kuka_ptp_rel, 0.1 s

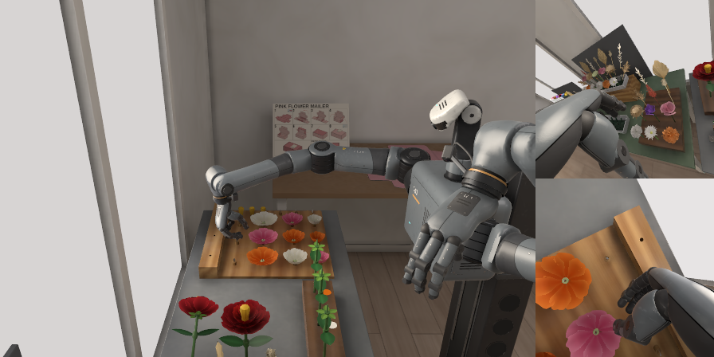R joints 84 40 -87 46 102 -90 1, 642 -278 86, -69 -26 -68, 64 24 -73, 19, tips 17 29 123, 25 65 124, 6 65 125, -13 40 67. L joints 106 136 -58 104 -84 107 -155, 299 478 472, 1 0 -100, -82 -58 -1, 96, tips 17 13 122, 29 -106 123, 6 -107 125, -18 -107 121. Torso joints 585. Base. Camera 594 1067 910, -3 -91 -42, -100 4 -1

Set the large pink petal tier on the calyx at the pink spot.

R: PTP_REL {A1 -0.62, A2 0.41, A3 -0.02, A4 0.88, A5 -0.20, A6 0.64, A7 0.32}
R: GRIP(19.4)
L: PTP_REL {A1 -0.01, A2 -0.04, A3 0.05, A4 0.03, A5 0.00, A6 0.04, A7 0.06}
